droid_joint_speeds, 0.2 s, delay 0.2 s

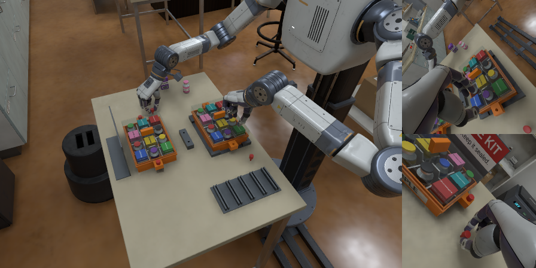R joints 21 34 -25 92 33 -61 11, 587 -262 27, 0 0 -100, 98 22 0, 4, tips 15 32 124, 16 57 125, 6 44 73, -10 40 65, -21 39 58. L joints 49 45 -67 127 68 -62 -20, 383 47 157, 14 -2 -99, 0 100 -2, 26, tips 15 -26 124, 24 -67 125, 6 -67 125, -10 -40 65, -22 -40 58. Torso joints 809. Base. Camera 769 578 761, -30 -62 -72, -90 43 0

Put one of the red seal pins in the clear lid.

[-0.23, 0.10, 0.10, 0.63, -0.21, -0.32, 0.41, 1.00, 0.000, 0.000, 0.000, 0.000, 0.000, 0.000, 0.000, 0.000, -0.005, 0.000, -0.001, -0.005, 0.002, -0.002, -0.006, -0.13, 0.25, 0.05, -0.12, 0.26, 0.06, -0.38, 0.73, 0.000, 0.000, 0.000, 0.000, 0.000, 0.000, 0.000, 0.000, 0.000, 0.000, 0.000, 0.000, 0.000, 0.000, 0.000, 0.000, 0.000, 0.000, 0.00]
